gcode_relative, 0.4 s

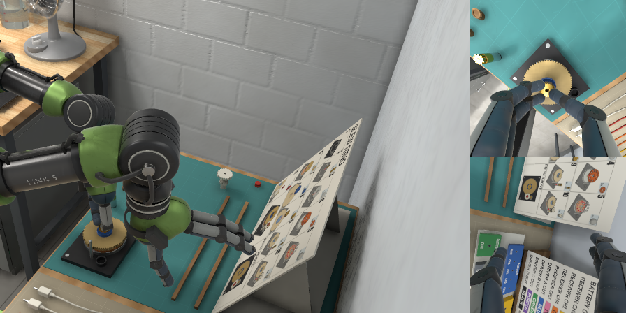R 639 -47 234, 59 19 -78, 75 23 62, 126, tips 0 -75 146, 12 74 147, -12 74 147. L 387 120 64, 0 1 -100, 59 -81 0, 5, tips 0 10 142, 12 -13 145, -12 -11 146. Camera 736 -551 854, -11 77 -62, 97 23 11

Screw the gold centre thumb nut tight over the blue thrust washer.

T1 G91 G1 X0.0 Y-0.1 Z0.0
T2 G91 G1 X0.0 Y0.0 Z0.0 A0.0 B0.0 C0.0 S30.4
T2 M100 (thumb) 0.0 21.6 7.2
T2 M100 (index) 0.0 -17.2 4.3
T2 M100 (middle) 0.0 -20.3 5.1
